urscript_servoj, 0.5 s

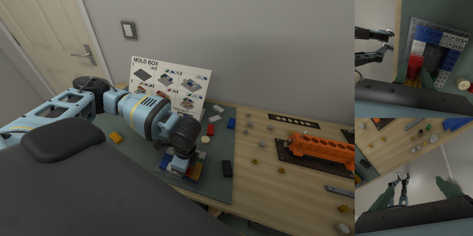R joints 129 68 -87 119 -70 106 -126, 368 -330 332, 0 0 -100, 0 -100 0, 110. L joints 90 43 -95 127 71 -85 6, 340 156 61, 0 1 -100, 98 19 0, 30. Torso joints 481. Base. Head 33 45. Camera 128 44 565, 59 38 -71, 54 -84 0
servoj([2.2464, 1.1887, -1.5164, 2.0745, -1.2295, 1.8581, -2.2020]) # right
rq_move(0) # right
servoj([1.5724, 0.7495, -1.6527, 2.2147, 1.2412, -1.4852, 0.1073]) # left
rq_move(185) # left
set_torso([0.481])
set_base([0.000, 0.000, 0.0000])
set_head([0.5761, 0.7868])

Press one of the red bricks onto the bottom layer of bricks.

servoj([2.2452, 1.1855, -1.5173, 2.0696, -1.2309, 1.8578, -2.2040]) # right
servoj([1.5447, 0.7436, -1.6683, 2.1906, 1.2066, -1.4644, 0.0971]) # left
rq_move(254) # left
set_base([0.000, 0.000, -0.0004])
